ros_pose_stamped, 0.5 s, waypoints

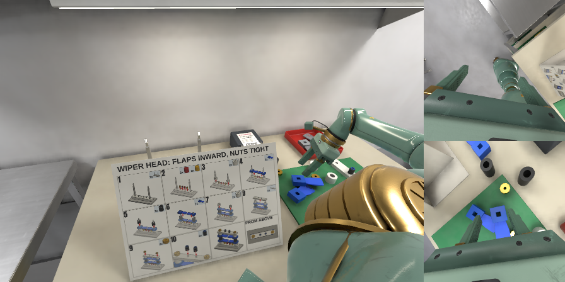R 186 -663 94, 31 28 -91, 49 -87 -10, 58. L 424 303 402, 0 0 -100, 0 -100 0, 110. Base. Head -49 35. Camera 105 -66 567, 54 -61 -58, -75 -66 0
right_pose: {position: {x: 0.1859, y: -0.6629, z: 0.0939}, orientation: {x: -0.947, y: -0.238, z: -0.189, w: 0.102}}
right_gripper: {position: 0.0582}
left_pose: {position: {x: 0.4243, y: 0.3035, z: 0.4017}, orientation: {x: 1.000, y: 0.000, z: 0.000, w: 0.000}}
left_gripper: {position: 0.1100}
base: {forward: 0.0000, left: 0.0000, turn_left: 0.000}
head: {pan: -0.850, tilt: 0.619}

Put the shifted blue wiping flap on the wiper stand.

right_pose: {position: {x: 0.1863, y: -0.6644, z: 0.0344}, orientation: {x: -0.947, y: -0.238, z: -0.189, w: 0.102}}
right_gripper: {position: 0.0542}
left_pose: {position: {x: 0.4245, y: 0.3035, z: 0.4016}, orientation: {x: 1.000, y: 0.000, z: 0.000, w: 0.000}}
base: {forward: 0.0001, left: 0.0002, turn_left: 0.000}
head: {pan: -0.848, tilt: 0.620}
